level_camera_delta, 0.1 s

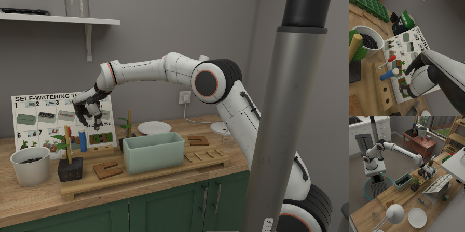R -340 403 924, 0 97 25, -91 -10 40, 22, tips 22 34 176, 22 94 178, 9 62 105, -14 57 93, -30 55 84. Base. Camera 579, 2 35 94, 100 -5 0

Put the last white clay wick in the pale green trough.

R495501486499498501497t500502500i500500500m500500501r499500501l500500500 B500500500
